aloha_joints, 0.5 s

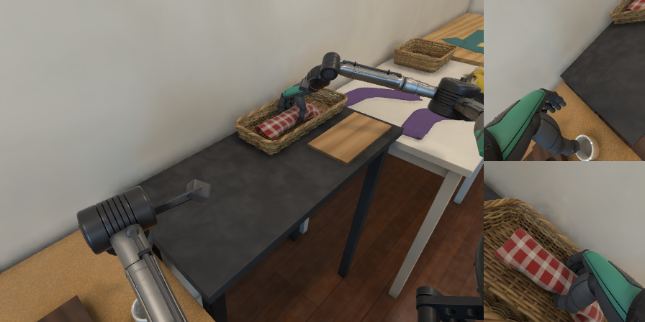R joints 70 72 -45 88 62 -68 30, 611 -479 863, 0 0 -100, 95 -30 0, 42, tips 16 17 124, 21 74 125, 4 73 125, -13 72 122, -28 72 109. L joints 108 45 -79 77 91 -66 -4, 675 194 949, 0 -1 -100, -82 57 -1, 72, tips 15 -3 125, 21 -91 125, 4 -90 125, -12 -91 122, -28 -92 108. Torso joints 145. Base. Camera 378 420 1396, 33 -71 -61, -91 -41 -2
[1.881, 0.790, -1.372, 1.337, 1.590, -1.155, -0.061, 0.75, 0.015, -0.003, 0.125, 0.021, -0.091, 0.125, 0.004, -0.090, 0.125, -0.012, -0.091, 0.122, -0.028, -0.092, 0.108, 1.218, 1.261, -0.787, 1.533, 1.075, -1.187, 0.520, 0.43, 0.016, 0.017, 0.124, 0.021, 0.074, 0.125, 0.004, 0.073, 0.125, -0.013, 0.072, 0.122, -0.028, 0.072, 0.109, 0.145, 0.000, 0.000, 0.000]

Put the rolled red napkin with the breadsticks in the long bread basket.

[1.881, 0.791, -1.372, 1.338, 1.590, -1.155, -0.061, 0.75, 0.015, -0.003, 0.125, 0.021, -0.091, 0.125, 0.004, -0.090, 0.125, -0.012, -0.091, 0.122, -0.028, -0.093, 0.108, 1.246, 1.255, -0.792, 1.574, 1.013, -1.282, 0.602, 0.26, 0.016, 0.028, 0.123, 0.021, 0.067, 0.124, 0.004, 0.070, 0.124, -0.013, 0.067, 0.121, -0.028, 0.069, 0.109, 0.145, 0.000, 0.000, 0.000]
